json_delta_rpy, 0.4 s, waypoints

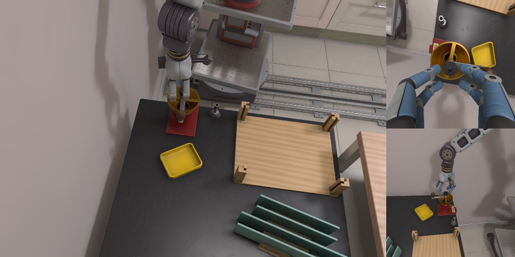R 836 -79 188, 0 0 -100, 91 40 0, 34, tips 19 -25 146, 18 25 146, -18 24 146, -18 -24 146. Base. Camera 1398 95 929, -52 -11 -85, -29 96 6

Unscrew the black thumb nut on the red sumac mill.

{"arm": {"position": {"x": -16.9, "y": 1.0, "z": 0.6}, "rotation": {"roll": -0.4, "pitch": 0.2, "yaw": -55.6}, "grip": 0.28, "index": {"index_x": 0.0, "index_y": 0.6, "index_z": -0.1}, "middle": {"middle_x": 0.0, "middle_y": -0.5, "middle_z": -0.2}, "ring": {"ring_x": 0.0, "ring_y": 0.5, "ring_z": -0.2}}}
